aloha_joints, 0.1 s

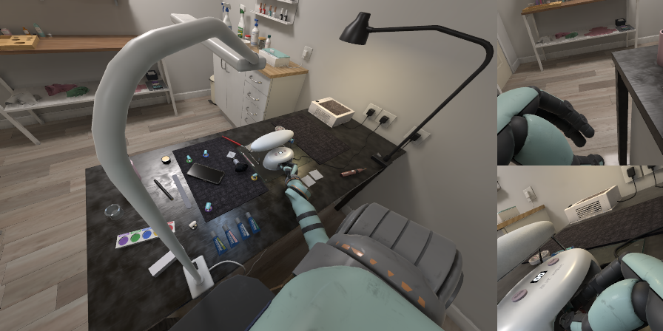R joints -8 10 29 105 -11 -29 123, 405 -556 27, 94 -6 -34, -6 -100 0, 0, tips 13 32 104, 13 47 105, 6 37 59. L joints 5 23 26 127 86 -103 57, 418 311 117, 10 -56 -82, -99 -17 0, 17, tips 13 -24 104, 20 -54 105, 6 -54 106. Torso joints 208. Base. Head -40 41. Camera 142 -55 578, 46 -49 -74, -64 -76 11
[0.082, 0.405, 0.452, 2.220, 1.496, -1.790, 0.987, 0.21, 0.013, -0.024, 0.104, 0.020, -0.054, 0.105, 0.006, -0.054, 0.106, -0.143, 0.181, 0.515, 1.827, -0.195, -0.503, 2.146, 0.00, 0.013, 0.032, 0.104, 0.013, 0.047, 0.105, 0.006, 0.037, 0.059, 0.208, 0.000, 0.000, 0.000, -0.706, 0.711]

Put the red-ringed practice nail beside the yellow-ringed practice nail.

[0.082, 0.406, 0.453, 2.222, 1.498, -1.790, 0.989, 0.22, 0.013, -0.024, 0.104, 0.020, -0.054, 0.105, 0.006, -0.055, 0.105, -0.204, 0.174, 0.509, 1.880, -0.187, -0.498, 2.161, 0.00, 0.013, 0.036, 0.103, 0.013, 0.045, 0.104, 0.006, 0.037, 0.059, 0.208, 0.000, 0.000, 0.000, -0.703, 0.711]
